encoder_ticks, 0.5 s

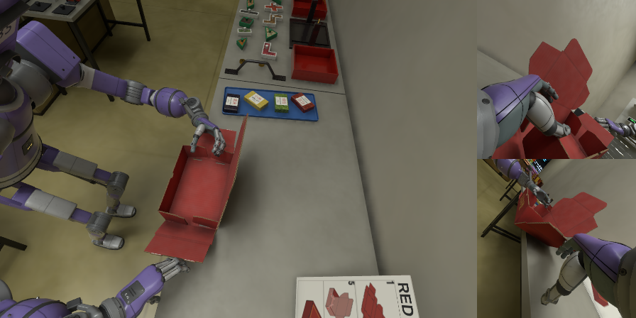R joints 62 51 -3 88 94 -69 -63, 590 -325 837, 41 17 -90, 44 82 36, 88, tips 15 -5 124, 21 99 125, 4 98 125, -12 99 121. L joints 64 32 -25 86 124 -40 -8, 605 71 874, -6 -99 -12, -95 9 -30, 63, tips 18 -9 125, 21 -87 125, 4 -87 125, -12 -89 122. Torso joints 279. Base. Camera 739 -380 1528, -2 55 -83, 99 12 6
2752,2629,2012,3055,3112,1262,1332,88,15,-5,124,21,99,125,4,98,125,-12,99,121,2780,2417,1764,3023,3464,1597,1962,63,18,-9,125,21,-87,125,4,-87,125,-12,-89,122,279,0,0,2048

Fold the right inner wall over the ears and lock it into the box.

2884,2585,1941,3085,3103,1211,1399,82,15,0,125,21,94,126,4,97,125,-12,96,121,2782,2410,1766,3012,3466,1591,1954,66,15,-7,125,21,-87,125,4,-87,125,-12,-89,122,279,0,0,2048
